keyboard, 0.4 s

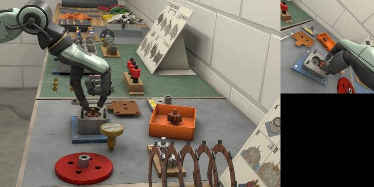R -105 364 1015, 7 100 2, 99 -7 16, 8, tips 19 37 149, 21 76 150, 8 52 90, -14 48 79. Camera 452, 2 31 95, 100 -5 0

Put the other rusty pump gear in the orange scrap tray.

> a1 f11
